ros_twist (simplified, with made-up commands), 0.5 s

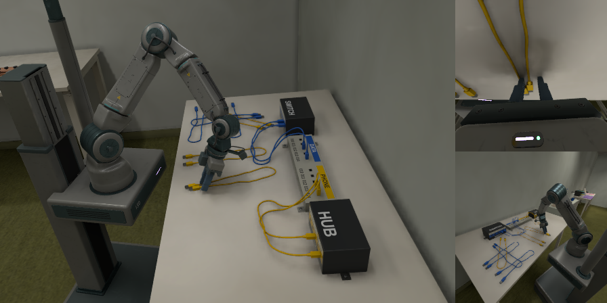R 390 11 19, -38 -16 -91, 39 -92 0, 27. Base. Camera 751 -987 816, -22 81 -54, 97 21 -8

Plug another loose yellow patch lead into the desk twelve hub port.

twist: {linear: {x: -0.014, y: 0.019, z: -0.004}, angular: {x: 0.00, y: 0.00, z: 0.00}}
gripper: {position: 0.027}
cmd_vel: {linear: {x: 0.000, y: 0.000}, angular: {z: 0.000}}
